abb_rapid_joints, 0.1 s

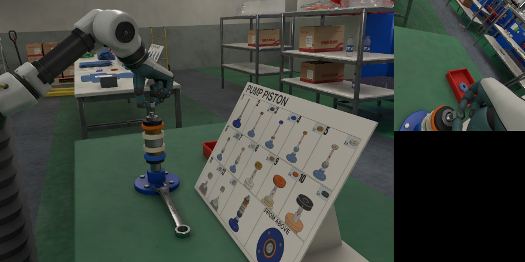R joints 16 30 111 47 -86 -15, 487 -296 1011, 2 2 -100, 86 51 3, 7, tips 18 31 106, 18 61 108, 6 44 65, -10 42 58, -22 41 53. Torso joints 444. Base. Camera 241 -1144 1209, 38 88 -29, 91 -40 -4
MoveAbsJ [15.7,30.0,111.0,46.7,-86.4,-14.7], vmax, fine, tool0;
g_MoveTo 6.6;
Set_thumb [17.7,31.2,106.2];
Set_index [18.0,61.2,108.0];
Set_middle [6.3,44.5,64.7];
Set_ring [-9.7,41.7,58.0];
Set_little [-21.6,40.7,52.6];
Set_torso [443.6];
Set_base [0.0,0.0,0.0];

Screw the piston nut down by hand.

MoveAbsJ [15.4,28.2,110.7,44.1,-86.2,-14.1], vmax, fine, tool0;
g_MoveTo 0.0;
Set_thumb [18.1,32.3,105.2];
Set_index [18.4,55.9,105.7];
Set_ring [-9.8,41.2,58.6];
Set_little [-21.3,40.8,52.4];
